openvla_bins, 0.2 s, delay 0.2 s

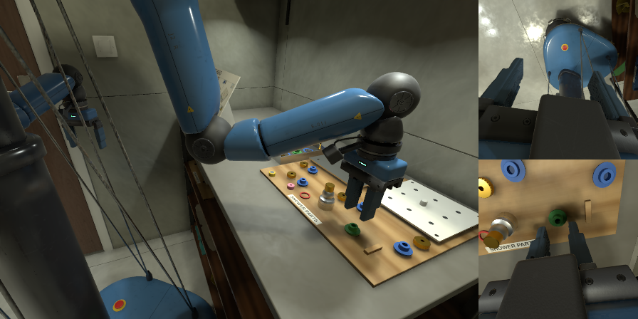R 245 99 474, 0 89 45, 38 42 -82, 30. L -531 -55 817, -1 89 45, 100 5 -7, 94. Base. Camera 377, 1 -89 -46

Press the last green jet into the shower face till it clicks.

128 140 134 128 128 131 80 128 128 128 128 128 128 255 128 128 128
